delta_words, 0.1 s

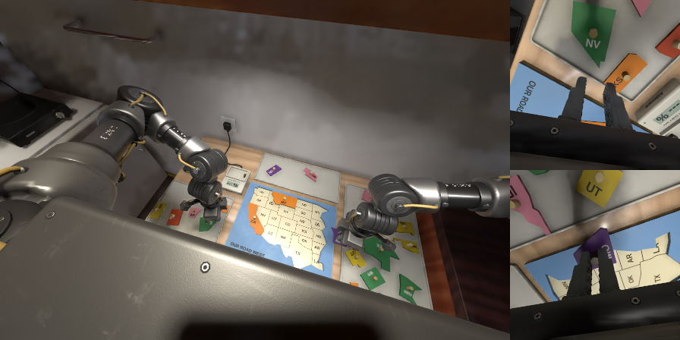R 313 646 142, 0 100 0, -44 0 -90, 10. L -142 647 229, 0 100 1, -4 -1 100, 24. Base. Camera 727, 0 83 55, 100 0 0

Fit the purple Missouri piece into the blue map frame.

R left 40 down 10 away 12 ccw 2 close 10 L left 39 down 11 near 13 tipaway 0 B500500500
